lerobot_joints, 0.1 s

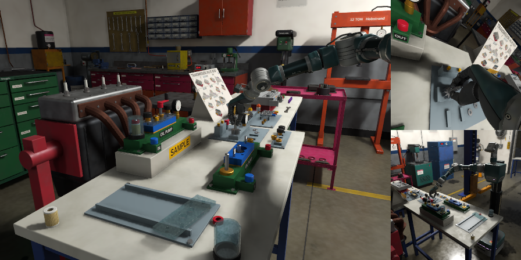R joints 90 69 -111 81 -125 44 -117, 606 -485 78, 4 -3 -100, 87 -49 5, 5, tips 15 35 124, 23 54 125, 6 57 125, -10 40 63, -21 39 57. Torso joints 729. Base. Camera 268 651 392, 41 -87 -28, -91 -42 -1
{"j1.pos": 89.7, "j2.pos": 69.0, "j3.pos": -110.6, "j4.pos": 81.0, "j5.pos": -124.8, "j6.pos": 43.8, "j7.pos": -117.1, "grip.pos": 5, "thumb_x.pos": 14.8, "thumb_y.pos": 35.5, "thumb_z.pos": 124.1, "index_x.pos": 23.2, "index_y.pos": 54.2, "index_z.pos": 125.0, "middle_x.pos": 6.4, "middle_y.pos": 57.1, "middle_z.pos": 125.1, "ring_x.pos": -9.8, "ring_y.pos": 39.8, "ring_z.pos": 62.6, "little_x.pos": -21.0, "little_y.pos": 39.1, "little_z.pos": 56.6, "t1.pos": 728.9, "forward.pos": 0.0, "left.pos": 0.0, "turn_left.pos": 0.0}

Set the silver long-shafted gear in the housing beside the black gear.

{"j1.pos": 92.3, "j2.pos": 70.3, "j3.pos": -109.3, "j4.pos": 82.6, "j5.pos": -123.1, "j6.pos": 46.9, "j7.pos": -119.7, "grip.pos": 0, "thumb_x.pos": 15.8, "thumb_y.pos": 40.0, "thumb_z.pos": 123.1, "index_x.pos": 23.2, "index_y.pos": 52.0, "index_z.pos": 124.0, "middle_x.pos": 6.4, "middle_y.pos": 54.1, "middle_z.pos": 124.1, "ring_x.pos": -9.8, "ring_y.pos": 41.0, "ring_z.pos": 60.5, "little_x.pos": -21.0, "little_y.pos": 40.1, "little_z.pos": 54.7, "t1.pos": 729.0, "forward.pos": 0.0, "left.pos": 0.0, "turn_left.pos": 0.0}
